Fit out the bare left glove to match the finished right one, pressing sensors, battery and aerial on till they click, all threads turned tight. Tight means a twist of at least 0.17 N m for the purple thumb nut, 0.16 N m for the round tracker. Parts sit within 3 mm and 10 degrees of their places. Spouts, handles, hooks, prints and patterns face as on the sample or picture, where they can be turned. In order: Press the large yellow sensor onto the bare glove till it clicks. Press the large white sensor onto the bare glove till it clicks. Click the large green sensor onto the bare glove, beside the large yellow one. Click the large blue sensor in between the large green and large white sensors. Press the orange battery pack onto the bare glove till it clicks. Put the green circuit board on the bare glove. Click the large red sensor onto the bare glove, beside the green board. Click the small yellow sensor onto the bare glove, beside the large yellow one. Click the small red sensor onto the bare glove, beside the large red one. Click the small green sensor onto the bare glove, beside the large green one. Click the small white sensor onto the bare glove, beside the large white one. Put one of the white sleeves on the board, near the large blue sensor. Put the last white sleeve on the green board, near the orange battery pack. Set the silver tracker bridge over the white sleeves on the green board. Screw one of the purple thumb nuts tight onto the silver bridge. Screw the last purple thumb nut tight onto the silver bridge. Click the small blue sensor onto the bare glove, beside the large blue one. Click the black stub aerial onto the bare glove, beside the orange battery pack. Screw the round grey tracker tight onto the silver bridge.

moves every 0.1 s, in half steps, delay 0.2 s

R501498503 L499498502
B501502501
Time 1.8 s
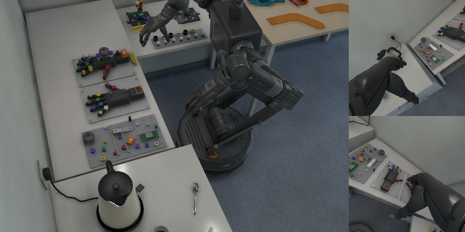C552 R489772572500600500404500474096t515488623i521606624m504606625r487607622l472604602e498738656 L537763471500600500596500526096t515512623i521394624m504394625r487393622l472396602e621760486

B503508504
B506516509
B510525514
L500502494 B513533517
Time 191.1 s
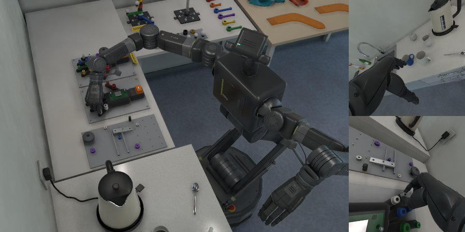C552 R423837523500600495491495401003t515534624i517559625m507545564r491541557l479541552e481787600 L590763370500600500583500556096t515512623i521394624m504394625r487393622l472396602e666761410

R502490501t500499500i500502500
R503480499t500498500i500503500
R507474481t500495500i499505500m500499503r500500502l501500502
R518480451m500499505r499501505l501500503
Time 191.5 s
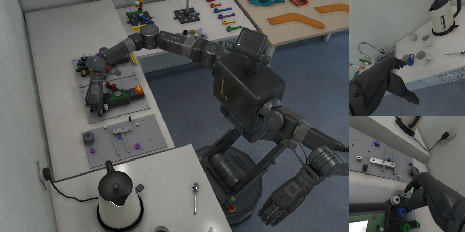C552 R423836523500600494491494401006t515532625i516561625m507544565r491540557l478539553e481787600 L590763369500600500583500556096t515512623i521394624m504394625r487393622l472396602e666761410

R530492426i499503500m499500504r500500505l501499503
R534504415m499501504r500499503l500499503e486494465
R531520424m500500502r500500502
R520534448m500500502r500500502l500500502
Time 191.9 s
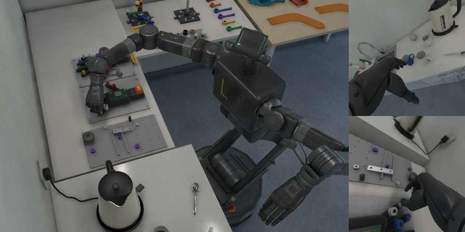C552 R427833513500600495492495401012t515527625i515566625m506544570r490540562l479539556e479786595 L590763370500600500583500556096t515512623i521394624m504394625r487393622l472396602e666761410

R512540475m500500502
R503532493m500500502r500500502l500500501
R501520498m500500502l500500501
Rr500501501
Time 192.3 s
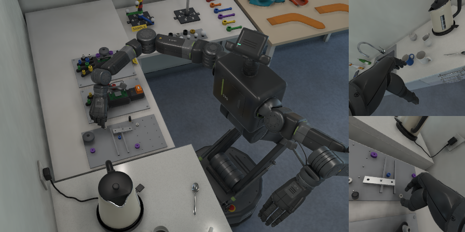C552 R431840503500600495491495400013t515527625i515566625m506544572r491539564l479538558e477788591 L590763369500600500583500556096t515512623i521394624m504394625r487393622l472396602e666761410

Rl500501501
hold
R501498503
hold
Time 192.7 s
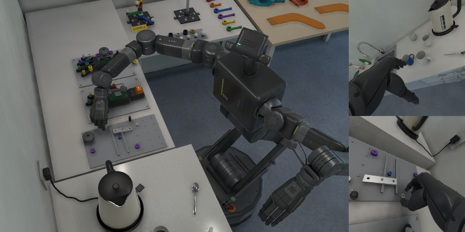C552 R431842503500600495492495401013t515527625i515566625m506544574r491540566l478539560e477789591 L590763369500600500583500556096t515512623i521394624m504394625r487393622l472396602e666761410

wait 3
R499508502
R499516502
R500518500
R500512500
hold
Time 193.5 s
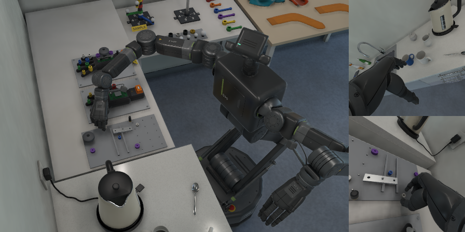C552 R431844503500600495492495401013t515527625i515566625m506544574r491540566l478539560e477790590 L590763369500600500583500556096t515512623i521394624m504394625r487393622l472396602e666761410

hold
hold
Rt500503500i500498500
Rt500506500i500496500
Ri500495500
